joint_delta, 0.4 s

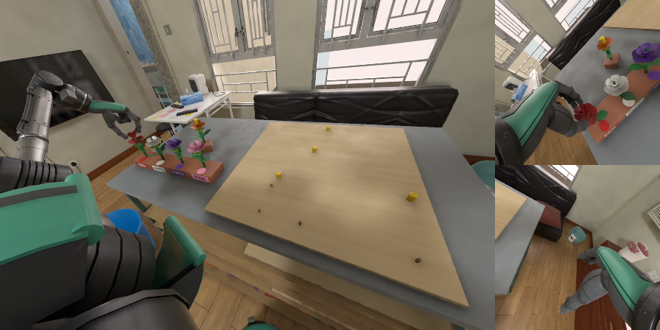R joints 123 73 -66 108 87 -98 34, 482 -323 1134, 0 0 -100, 100 0 0, 96, tips 15 -12 123, 21 106 124, 4 106 125, -13 107 122, -28 104 102. L joints 122 107 -68 49 91 -92 -52, 231 793 997, 3 1 -100, -99 -10 -3, 32, tips 16 -22 125, 24 -70 126, 6 -69 126, -10 -41 62, -21 -40 56. Torso joints 164. Base. Head 45 30. Camera 165 64 1217, 49 61 -62, 69 -71 -16

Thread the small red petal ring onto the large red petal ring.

L513512467512514515498485t501495499i500503499m500502499r500501501l500500500 B500500500
